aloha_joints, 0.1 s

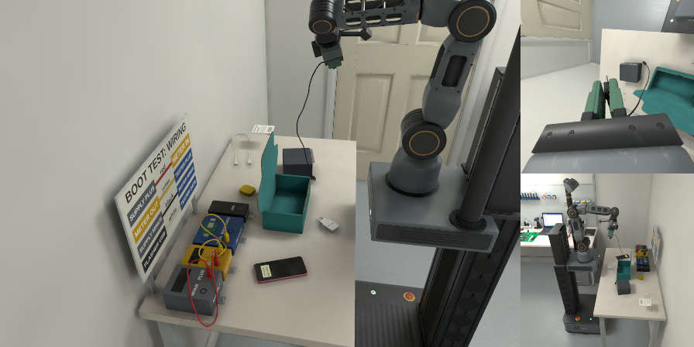R joints 3 -15 111 -36 93 -14, 320 -126 1308, -18 -58 -80, -26 81 -53, 11. Torso joints 583. Base. Camera 306 1020 1682, 18 -81 -56, -98 -19 -4
[0.060, -0.257, 1.940, -0.627, 1.626, -0.246, 0.11, 0.583, 0.000, 0.000, 0.000]

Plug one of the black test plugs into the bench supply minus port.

[-0.110, -0.287, 1.948, -0.542, 1.656, -0.122, 0.00, 0.583, 0.000, 0.000, 0.000]
